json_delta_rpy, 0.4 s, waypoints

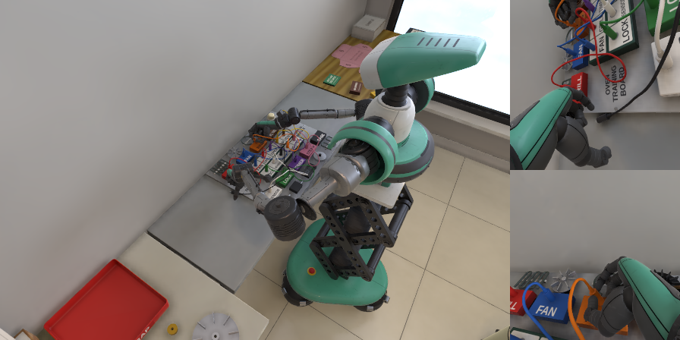R 542 13 869, 9 74 -66, 99 -10 2, 3, tips 19 34 106, 18 57 107, 6 46 62, -10 44 55, -22 42 51. L 439 295 867, 13 27 -95, -55 82 16, 45, tips 14 -6 123, 15 -89 123, 6 -44 74, -10 -40 66, -22 -39 60. Base. Camera -98 951 1942, 37 -55 -75, -83 -56 0

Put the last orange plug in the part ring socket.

{"right": {"position": {"x": -2.8, "y": -9.1, "z": -2.9}, "rotation": {"roll": -0.8, "pitch": 0.3, "yaw": -0.5}, "grip": 0.00, "thumb": {"thumb_x": 0.0, "thumb_y": 9.6, "thumb_z": -4.5}, "index": {"index_x": 2.0, "index_y": -9.4, "index_z": -5.5}, "middle": {"middle_x": 0.0, "middle_y": 0.0, "middle_z": -0.1}, "ring": {"ring_x": -0.1, "ring_y": 0.2, "ring_z": -0.3}, "little": {"little_x": 0.5, "little_y": -0.4, "little_z": 0.5}}, "left": {"position": {"x": -2.0, "y": 3.3, "z": -2.9}, "rotation": {"roll": 1.8, "pitch": 3.8, "yaw": -1.6}, "grip": 0.48, "thumb": {"thumb_x": -0.8, "thumb_y": 1.0, "thumb_z": -1.0}, "index": {"index_x": 0.0, "index_y": 0.1, "index_z": 0.1}, "middle": {"middle_x": 0.0, "middle_y": 0.0, "middle_z": 0.1}, "little": {"little_x": 0.2, "little_y": 0.0, "little_z": 0.1}}, "base": {"forward": 0.0, "left": -0.1, "turn_left": 0.0}}
